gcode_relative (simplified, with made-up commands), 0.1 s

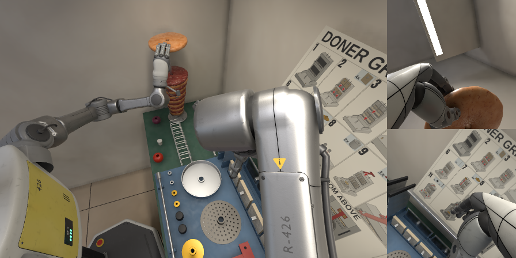R 620 -170 511, 0 0 -100, 100 0 0, 104, tips 9 -10 133, 25 112 135, 7 113 135, -11 113 131. L 664 476 508, 54 80 25, 4 28 -96, 13, tips 16 -36 133, 24 -66 135, 7 -65 135, -11 -64 131. Base. Camera 400 -318 899, 28 60 -75, 88 -46 -4

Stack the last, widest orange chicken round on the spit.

T2 G91 G1 X0.0 Y0.0 Z0.0 A0.0 B0.0 C0.0 S0.0
T2 M100 (thumb) -1.0 -0.3 -0.2
T2 M100 (index) 0.2 2.1 -0.9
